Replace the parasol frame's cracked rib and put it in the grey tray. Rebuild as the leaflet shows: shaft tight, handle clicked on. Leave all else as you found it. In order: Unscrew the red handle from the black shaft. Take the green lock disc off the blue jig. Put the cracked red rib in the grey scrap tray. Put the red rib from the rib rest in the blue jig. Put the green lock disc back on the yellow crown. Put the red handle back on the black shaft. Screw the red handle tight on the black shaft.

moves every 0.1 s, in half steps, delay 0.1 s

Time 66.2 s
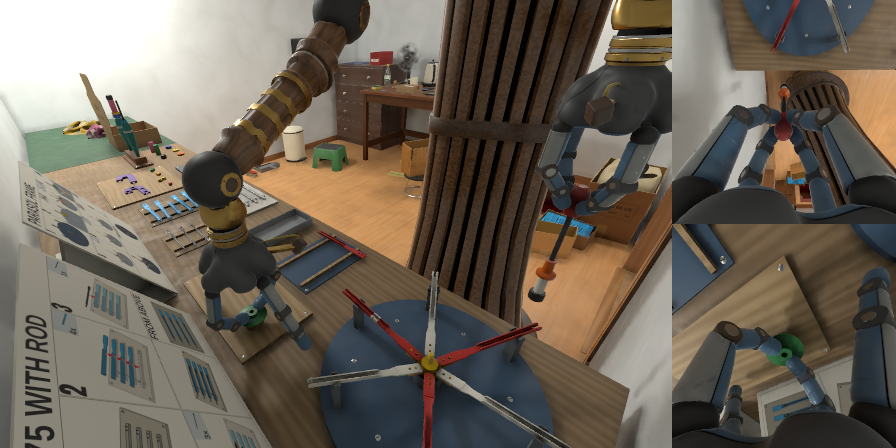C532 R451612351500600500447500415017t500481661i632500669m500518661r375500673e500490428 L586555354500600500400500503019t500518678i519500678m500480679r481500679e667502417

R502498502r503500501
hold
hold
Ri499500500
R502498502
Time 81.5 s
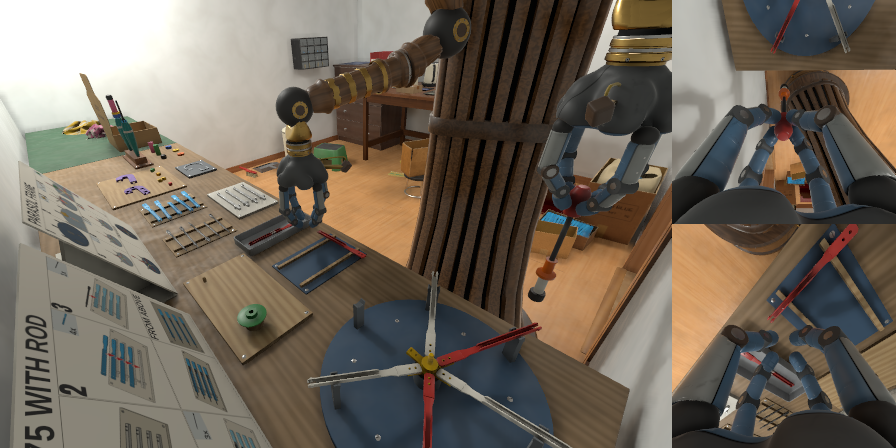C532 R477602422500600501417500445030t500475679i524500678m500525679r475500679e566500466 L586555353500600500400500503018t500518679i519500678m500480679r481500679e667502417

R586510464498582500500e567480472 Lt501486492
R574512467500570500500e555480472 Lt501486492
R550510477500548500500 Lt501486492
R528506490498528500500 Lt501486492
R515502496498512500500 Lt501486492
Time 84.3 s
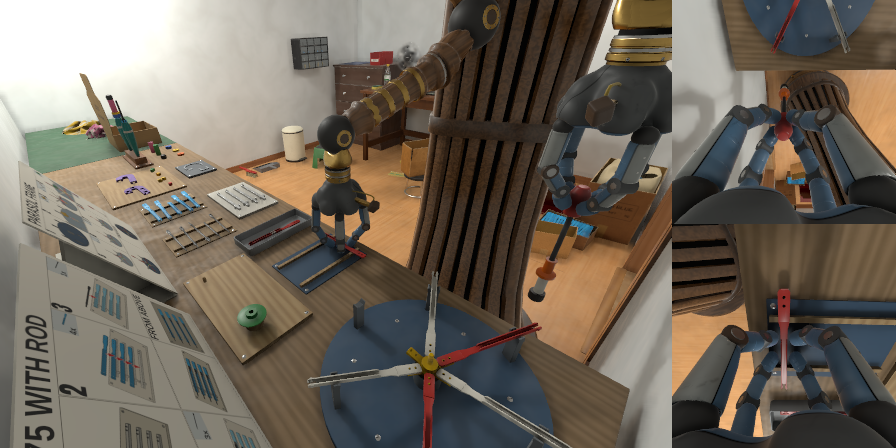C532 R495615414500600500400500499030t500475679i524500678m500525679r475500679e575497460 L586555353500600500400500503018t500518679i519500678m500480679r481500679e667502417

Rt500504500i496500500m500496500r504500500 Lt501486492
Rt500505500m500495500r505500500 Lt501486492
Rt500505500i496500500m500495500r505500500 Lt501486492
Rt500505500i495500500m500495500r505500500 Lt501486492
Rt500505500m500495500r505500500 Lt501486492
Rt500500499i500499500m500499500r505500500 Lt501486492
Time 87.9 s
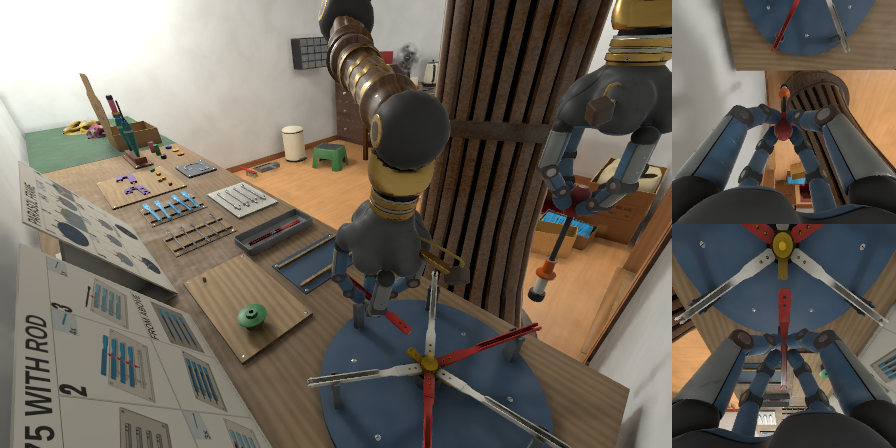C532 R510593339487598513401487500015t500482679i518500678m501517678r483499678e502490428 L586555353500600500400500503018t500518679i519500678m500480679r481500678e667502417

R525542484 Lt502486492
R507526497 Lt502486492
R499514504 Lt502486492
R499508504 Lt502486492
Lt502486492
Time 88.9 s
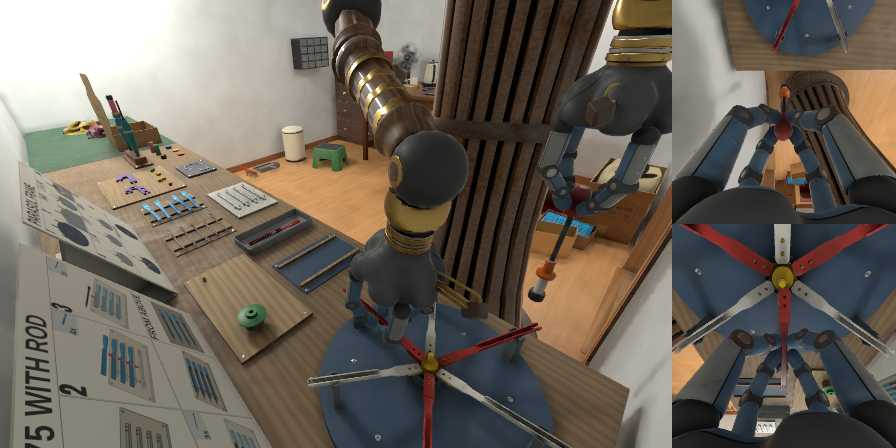C532 R513601337488598513401488500016t500482679i518500678m501518678r483499678e504489422 L586555353500600500400500503018t500518679i519500678m500480679r481500679e667502417

R499506510 Lt502486492
R500506510500502500500 Lt502486492
Lt502486492
Lt502486492
Lt502486492
R500498502t501505497i494496497 Lt502486492
Lt502486492
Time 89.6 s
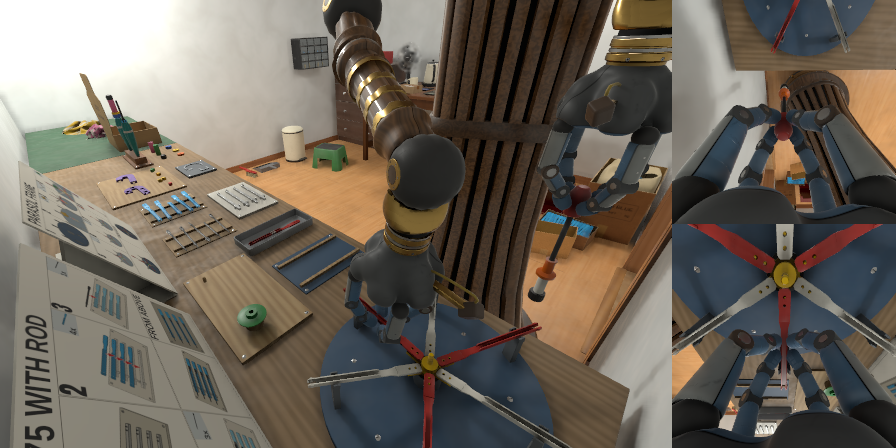C532 R513602338488598513401488501016t500482679i518500678m501518678r483499678e505490423 L586555353500600500400500503018t500518679i519500678m500480679r481500679e667502417

Lt502486492
R500500502 Lt502486492
R500502502 Lt502486492
R500502502 Lt502486492
R500504502 Lt502486492
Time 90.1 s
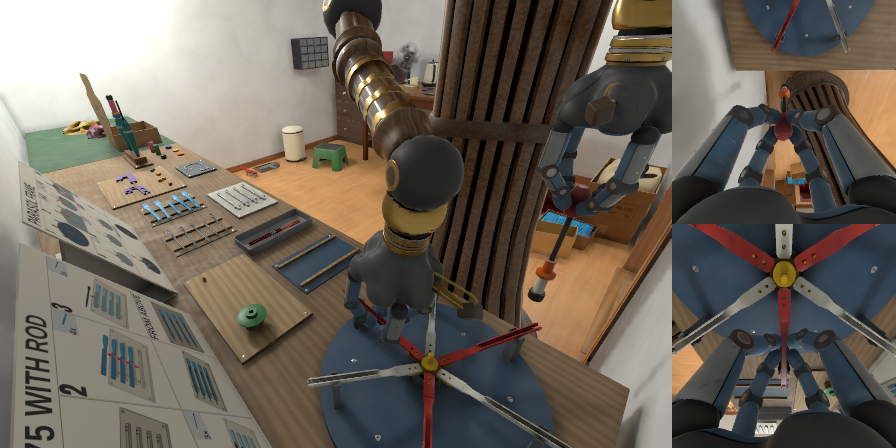C532 R513602338488598513401488501016t500483678i518500678m501518678r483500678e505490423 L586555353500600500400500503018t500518679i519500678m500480679r481500679e667502417

Lt502486492
R500500502 Lt502486492
Lt502486492
Lt502486492
Lt502486492
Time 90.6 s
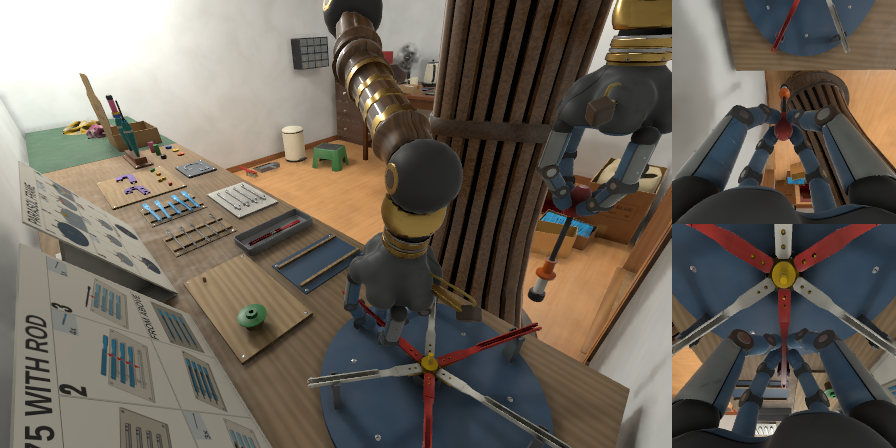C532 R512603338488598513401488501016t500483678i518500678m501518678r483500678e505490422 L586555353500600500400500503018t500518679i519500678m500480679r481500679e667502417

Lt502486492
Rt501504498i495497497m497496498r505502497 Lt502486492
Rt500501499i498499499m499498499r502501499 Lt502486492
Rt500499500i501500500m500501500r499500500 Lt502486492
Rt500499500i501500500m500501500r499500500 Lt502486492
Rt500498500i502500500m500502500r498500500 Lt502486492
Rt500498500i503499500m499503500r497500500 Lt502486492
Rt500497500i504499500m499504500r496501500 Lt502486492
Rm500502500 Lt502486492
Rt500498500i501500500m500502500 Lt502486492
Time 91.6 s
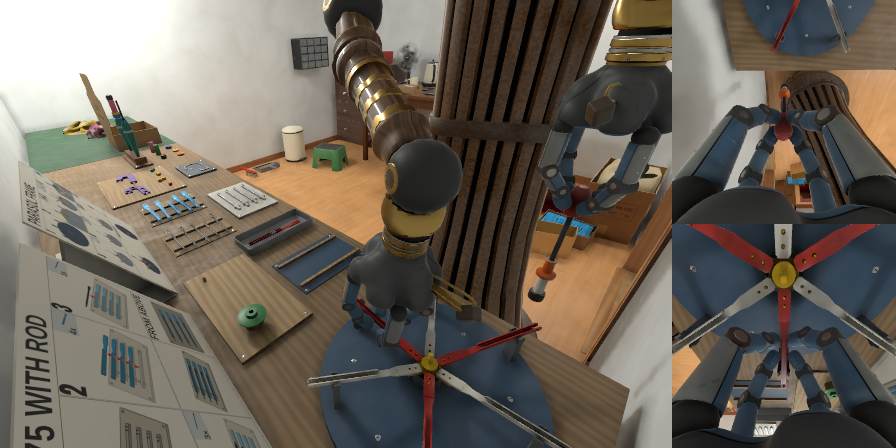C532 R512603338488598513401488501025t500478678i523500678m500522678r478500678e505490422 L586555353500600500400500503018t500518679i519500678m500480679r481500679e667502417

R502486500 Lt502486492
R502470498498498500500t500499500r499500500 Lt502486492
R488450502496490497500i500500501 Lt502486492
R469438507495482493500 Lt502486492i478499487
R443450516492474487500e483514562 Lt502486492
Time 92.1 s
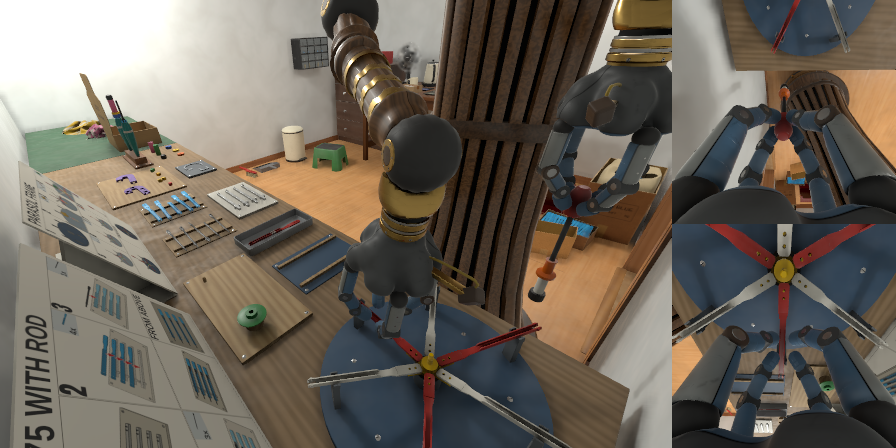C532 R509593338490599509401491494027t500477678i523500679m501523678r477500678e502492430 L586555353500600500400500503018t500518679i519500678m500480679r481500679e667502417

R424474523488466484500e504522569 Lt502486492
R428490523488470488500e514520557 Lt502486492
R451496517491480493500e505510531 Lt502486492
R474496510497488495500 Lt502486492
R489496504 Lt502486492
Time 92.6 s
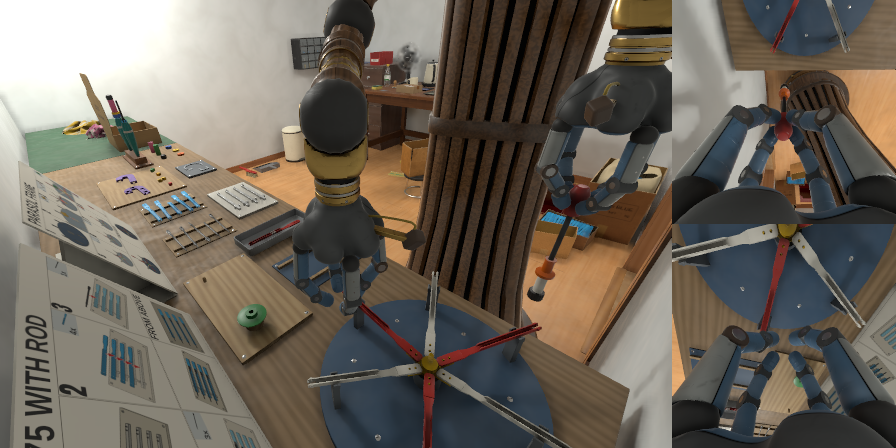C532 R495590342500600500404500472027t500477678i523500679m501523678r477500678e503496443 L586555354500600500400500503018t500518679i519500678m500480679r481500679e667502417

R496498501500498500500 Lt502486492
Lt502486492
Lt502486492
Lt502486492
Lt502486492
Rt500494503i509500503m499506503r491500504 Lt502486492
Rt500472508i530500508m499528508r460500509 Lt502486492
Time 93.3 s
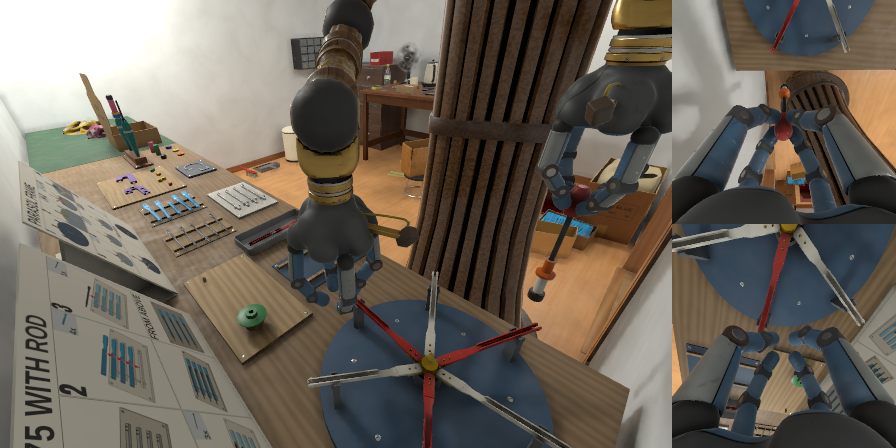C532 R494590342500600500404500471027t500477678i524500679m500523678r476500679e503496443 L586555354500600500400500503018t500518679i519500678m500480679r481500679e667502417

Rt500447508i574500504m500558507r418500502 Lt502486492
Rt500429498i598500486m500570499r401500483 Lt502486492
Rt500449494i579500477m500559492r422500473 Lt502486492
Rt500468492i544500479m500534492r461500479 Lt502486492
Rt500485495i517500488r486500490 Lt502486492
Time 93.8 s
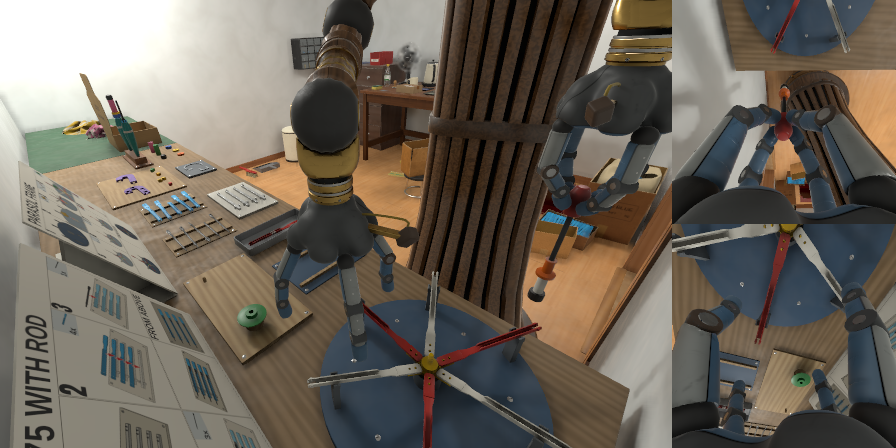C532 R494590342500600500404500471183t500399682i628500672m500601682r367500668e503496443 L586555353500600500400500503018t500518679i519500678m500480679r481500679e667502417

Rt500492498i510500492r490500492 Lt502486492
Ri505500496 Lt502486492
R500498502t500507501i510500491m500498500 Lt502486492
R489498504500494502500t500514500m500493500 Lt502486492
R474498508500486500500i509500492m500489500 Lt502486492
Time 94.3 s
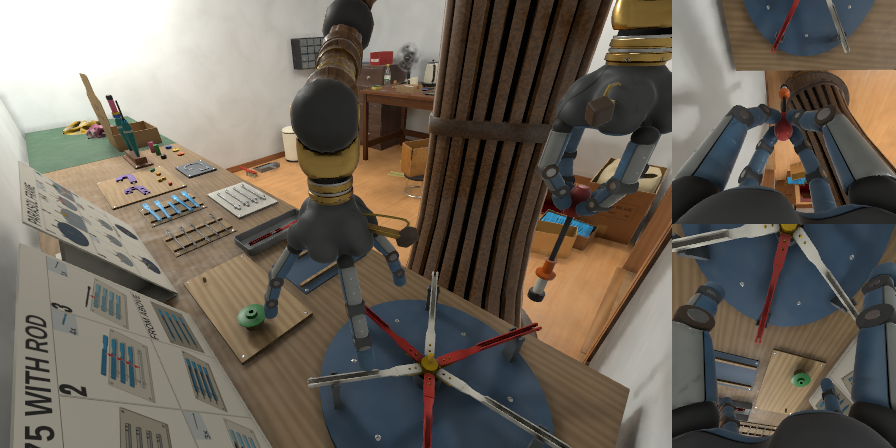C532 R494590342500600500404500470195t500393680i638500664m500608679r354500658e503495443 L586555353500600500400500503018t500518679i519500678m500480679r481500679e667502417

R449498515500476500500t500509499m500489499 Lt502486492
R424498519500464500500t500506500m500490500 Lt502486492m500524486
R408500522500454500500t500505500m500489500e445480506 Lt502486492
R397502525500450500500t500505500m500488500e435474504 Lt502486492
R397514525500452500500t500506500m500489500e438470497 Lt502486492
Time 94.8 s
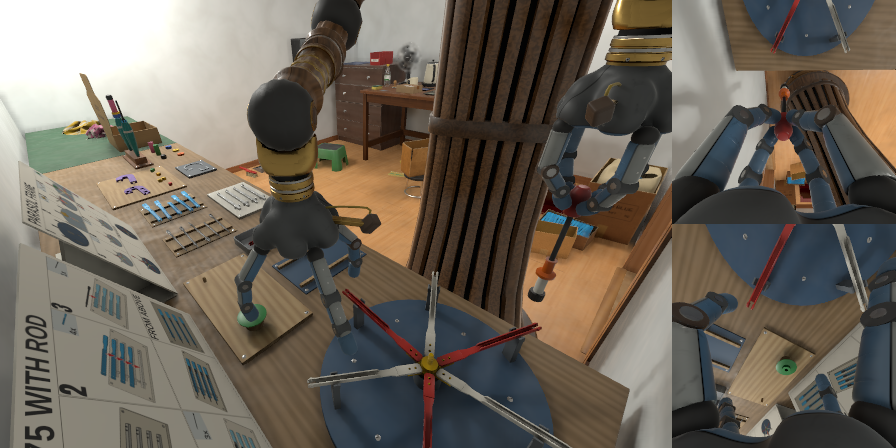C532 R475590346500600500419499441163t500407679i641500662m500590679r354500658e492492446 L586555353500600500400500503018t500518679i519500678m500480679r481500679e667502417

R404530522500454500500t500507500m500489500e444468485 Lt502486492
R424550519500464500500t500508500m500488500e458470471 Lt502486492r521499487
R445562514500474500500t500508500m500489500 Lt502486492
R469550507498484500500t500508500m500488500 Lt502486492
R485528506498492502500t500508500m500488500 Lt502486492
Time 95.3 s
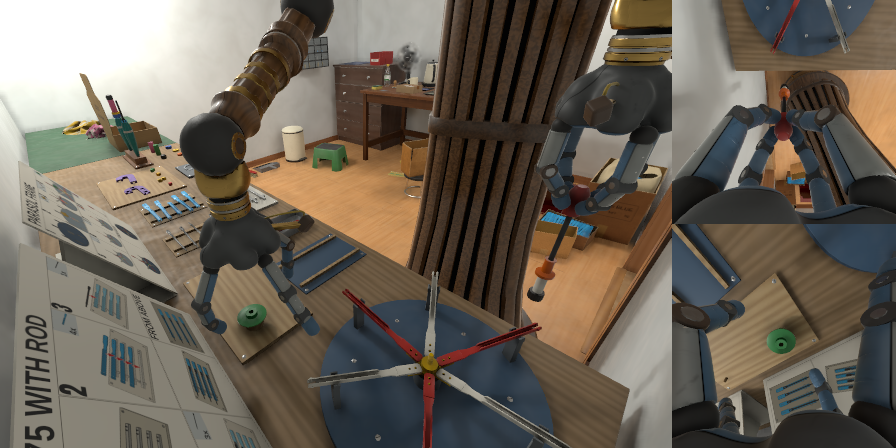C532 R453603350501600500444501417133t500419679i641500662m500572679r354500658e482485438 L586555354500600500400500503018t500518679i519500678m500480679r481500678e667502417

R495512503500496502500t500508500m500488500 Lt502486492
R499504504t500508500m500488500 Lt502486492
R502500502t500510500m500488500 Lt502486492i477500486
Rt500512500m500487500 Lt502486492
Rt500512500m500487496 Lt502486492
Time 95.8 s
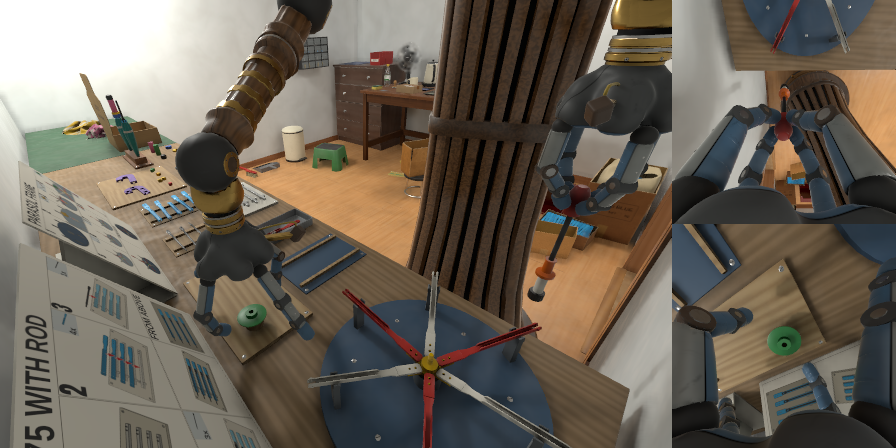C532 R452606351500600500446500416101t500434679i641500662m500554679r354500658e482484437 L586555354500600500400500503018t500518679i519500678m500480679r481500678e667502417

Rt500512500m500487491 Lt502486492
Rt500512500m500489488 Lt502486492
Rt500512498m500489488 Lt502486492
Rt500512492m500489492 Lt502486492
R504496501t500511489m500489496 Lt502486492
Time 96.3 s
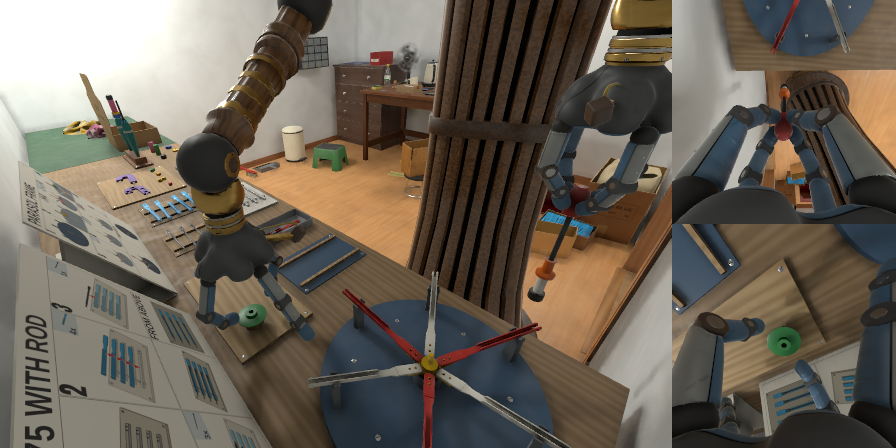C532 R452606351500600500446500416061t500453678i641500662m500534665r354500658e482484437 L586555353500600500400500503018t500518679i519500678m500480679r481500678e667502417

Rt500510488m500493499 Lt502486492
Rt500513492m500495500 Lt502486492
Rt500510495 Lt502486492
Rt500507498 Lt502486492
Rt500504499 Lt502486492
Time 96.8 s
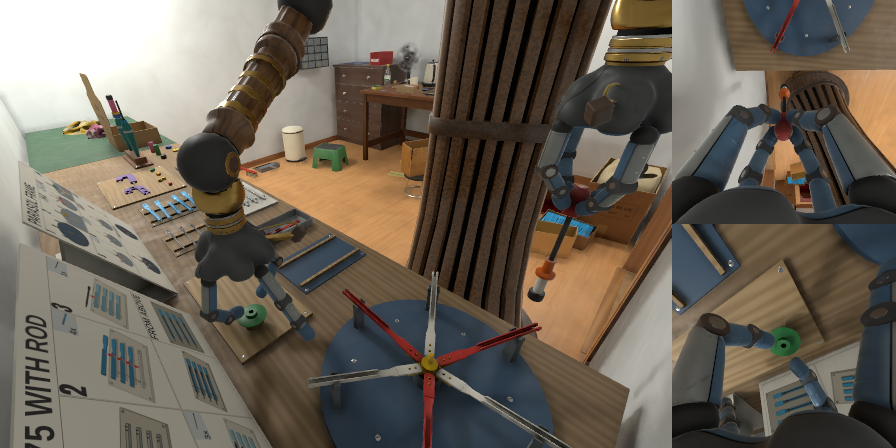C532 R452605351500600500446500416033t500472663i641500662m500524663r354500658e482484437 L586555353500600500400500503018t500518679i519500678m500480679r481500678e667502417

R502500502t500499501 Lt502486492
R502506502t500496500i503500497m500496498r502500501 Lt502486492
R502516502t500502500m500500499r500500499 Lt502486492
R499526504i503500497m500501500r499500499 Lt502486492
R499526504i503500497 Lt502486492
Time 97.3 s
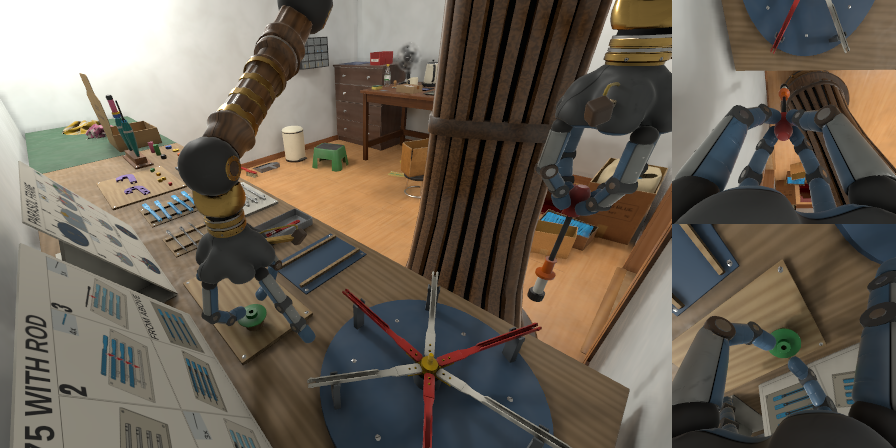C532 R452608351500600500446500416030t500473663i640500663m500522662r356500658e483484434 L586555354500600500400500503018t500518679i519500678m500480679r481500678e667502417

R502518502i503500497 Lt502486492
R502510500i503500497 Lt502486492
Ri504500497 Lt502486492
Lt502486492
Rm500501502 Lt502486492
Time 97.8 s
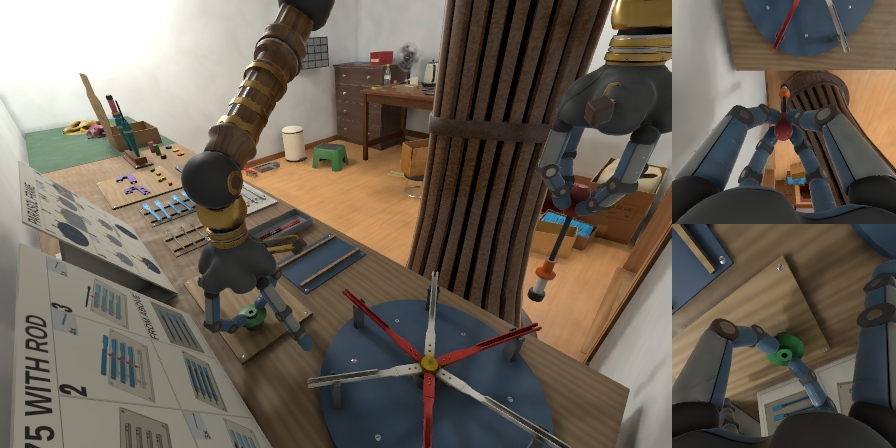C532 R451612351500600500446500416027t500477662i639500664m500523662r354500657e483483431 L586555354500600500400500503018t500518679i519500678m500480679r481500678e667502417

Rt500503501i506500494m500497501 Lt502486492
Lt502486492
R503502505t500504501m500496501 Lt502486492
Rt500503501m500497501 Lt502486492
Rt500499501m500501501 Lt502486492
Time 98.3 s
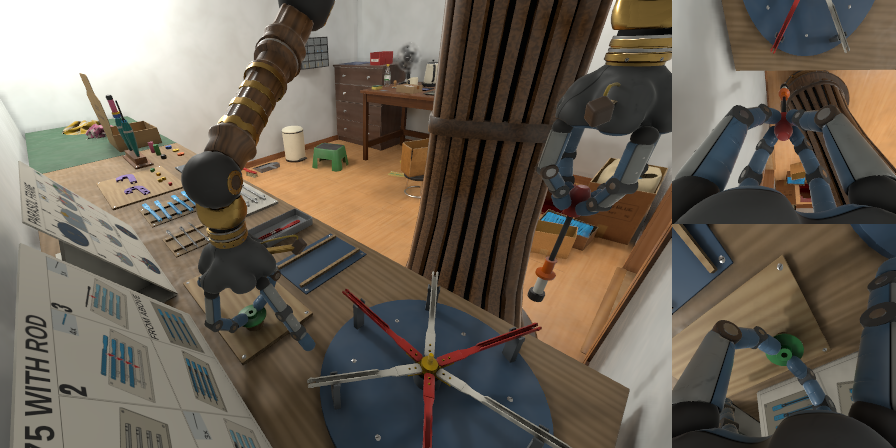C532 R451612351500600500446500416019t500481662i641500662m500519662r354500657e483483432 L586555353500600500400500503018t500518679i519500678m500480679r481500678e667502417

Rt500500499i504500497m500498498r503500502 Lt502486492
Rt500501498i499500500m500497497r507500506 Lt502486492
Rt500501499i496500503r508500506 Lt502486492
Rt500501500i492500506m500497499r508500506 Lt502486492
Ri492500506r508500506 Lt502486492
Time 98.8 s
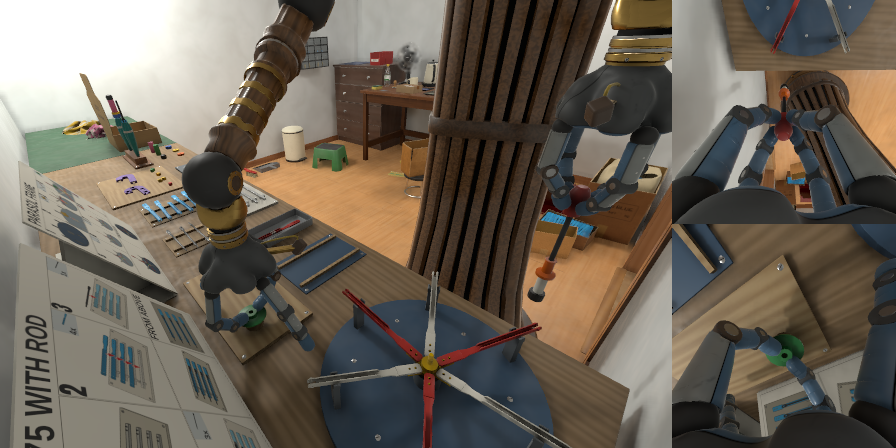C532 R451612351500600500446500416018t500481661i637500665m500519661r362500664e483483432 L586555353500600500400500503018t500518679i519500678m500480679r481500678e667502417

Ri492500506r508500505 Lt502486492
Ri492500505r508500505 Lt502486492
Rr508500505 Lt502486492
R504494503r507500504 Lt502486492
R504482503500498500500i496500502r506500504 Lt502486492
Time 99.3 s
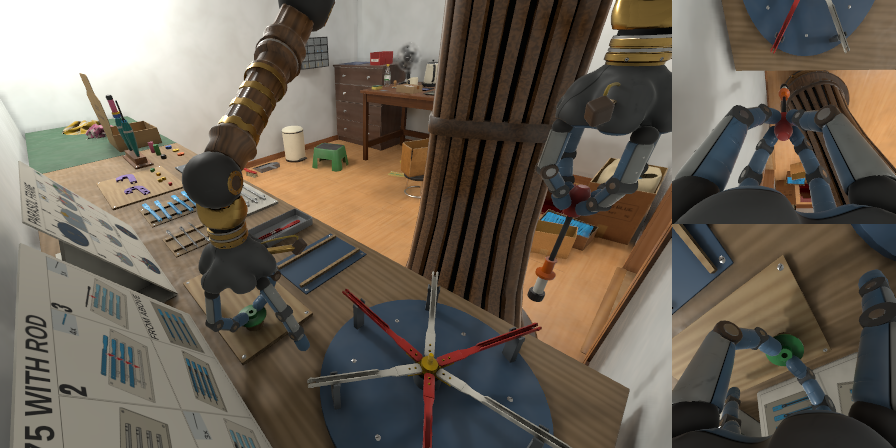C532 R452612351500600500446500416018t500481661i627500672m500519661r374500672e483483432 L586555353500600500400500503018t500518679i519500678m500480679r481500678e667502417

R508458501500496500500i496500502r505500503 Lt502486492
R515428496500494500500t500502499i496500502e489506547 Lt502486492
R534416489500484500500i497500502e489506543 Lt502486492
R562422479500470500500i498500501e496504526 Lt502486492
R588444469500458500500e502500500 Lt502486492
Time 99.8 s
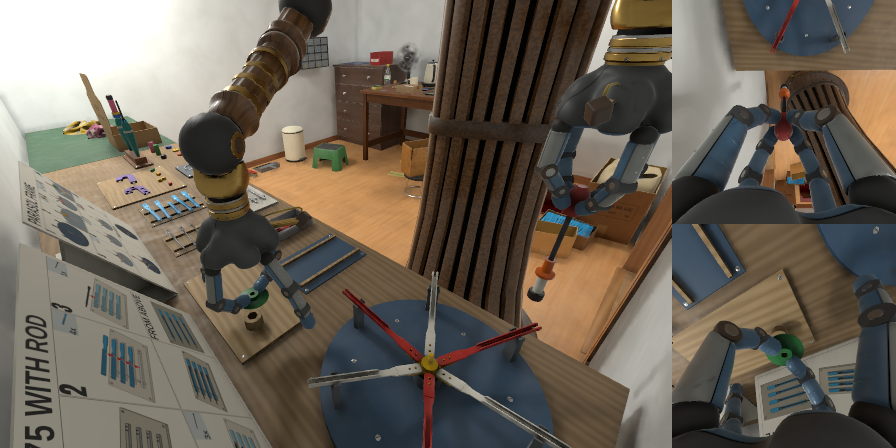C532 R459595348500600499458499409018t500481662i622500674m500518661r379500675e482486443 L586555354500600500400500503018t500518679i519500678m500480679r481500678e667502417

R603474459502450500500e506498477 Lt502486492
R612494456502446500500e508496461 Lt502486492
R614498454500444498500e511494455 Lt502486492
R612496456500444498500e512490449 Lt502486492
R613498458500444500500e513488443 Lt502486492
